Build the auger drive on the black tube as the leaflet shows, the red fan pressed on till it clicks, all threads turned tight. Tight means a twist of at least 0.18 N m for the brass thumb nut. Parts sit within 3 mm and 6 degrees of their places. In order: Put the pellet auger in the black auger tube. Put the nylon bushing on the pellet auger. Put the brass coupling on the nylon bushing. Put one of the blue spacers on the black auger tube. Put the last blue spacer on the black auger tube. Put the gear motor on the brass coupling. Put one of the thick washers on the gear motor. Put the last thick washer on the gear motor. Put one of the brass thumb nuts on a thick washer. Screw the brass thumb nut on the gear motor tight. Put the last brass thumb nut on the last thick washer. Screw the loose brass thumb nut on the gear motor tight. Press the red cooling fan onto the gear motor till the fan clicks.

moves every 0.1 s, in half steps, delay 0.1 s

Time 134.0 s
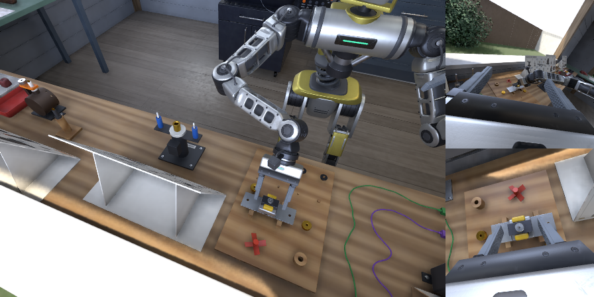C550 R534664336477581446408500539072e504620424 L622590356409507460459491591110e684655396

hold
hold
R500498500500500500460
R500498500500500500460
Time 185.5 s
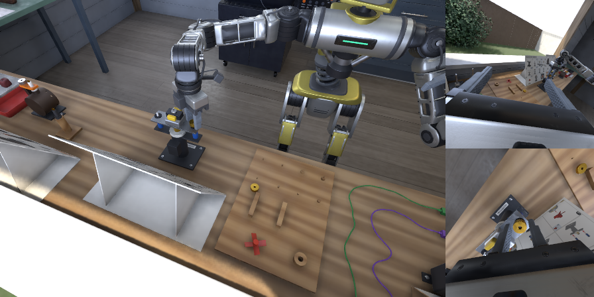C550 R478636389500600500566500425036e483602459 L622590357409507460459491591110e684655396

R500500500500468500500
hold
hold
R500500500500500500484
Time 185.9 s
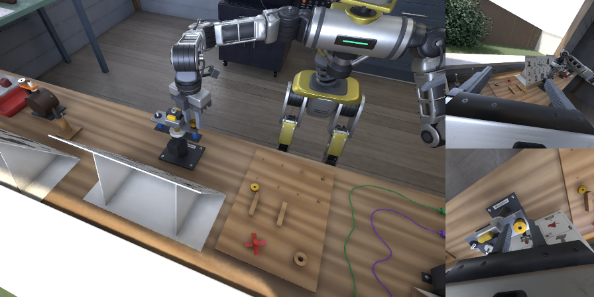C550 R478636389500600500580500440036e483602459 L622590357409507460459491591110e684655396

hold
hold
hold
R500500500501504502500
R500500500501524502500
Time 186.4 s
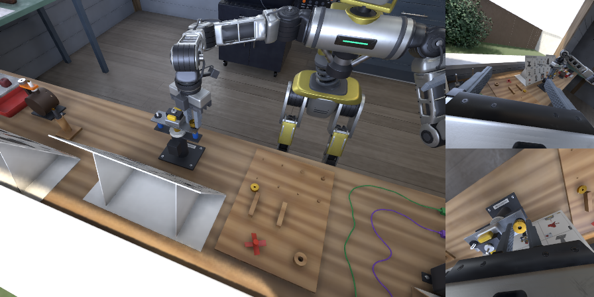C550 R478636389500600500580499441026e483602459 L622590356409507460459491591110e684655396

R500500500500546500500
R500500500500574500500
R500500500500598500500
R500500500500606500500
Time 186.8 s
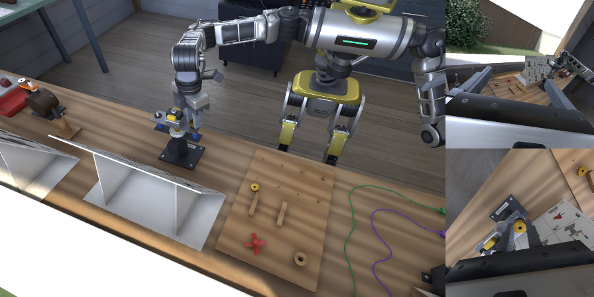C550 R478636389500600500555500417026e483602458 L622590357409507460459491591110e684655396

R500500500500608500500e499492498
R500500500500610500500
R500500500500610500500
R500500500500608500500
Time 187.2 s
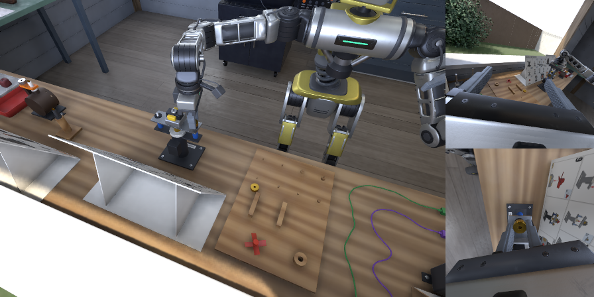C550 R478636389500600500477500403026e483601458 L622590357409507460459491591110e684655396

R500498500500608500500
R500498500500608500500
R500498500500608500500
R500498500500610500500
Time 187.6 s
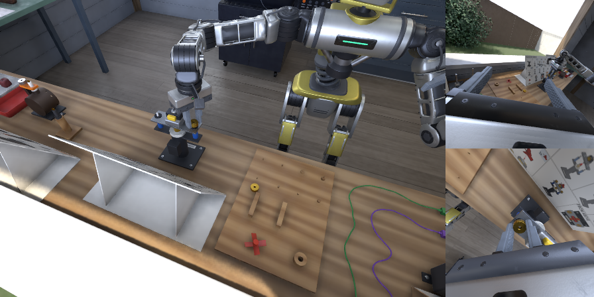C550 R478636389500600500413500451026e483602458 L622590356409507460459491591110e684655396

R500498500500610500500
R500498500500608500500
R500498500500608500500
R500498500500610500500
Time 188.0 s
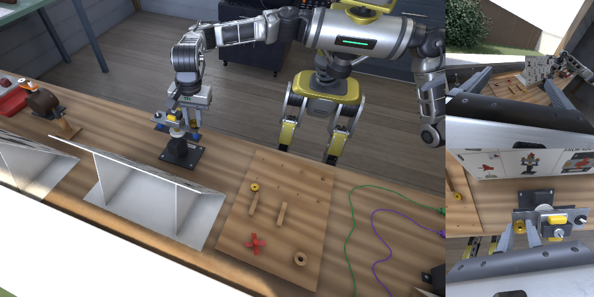C550 R478636389500600500405500532026e483603458 L622590356409507460459491591110e684655396

R500498500500610500500
R500498500500608500500
R500498500500608500500
R500498500500608500500
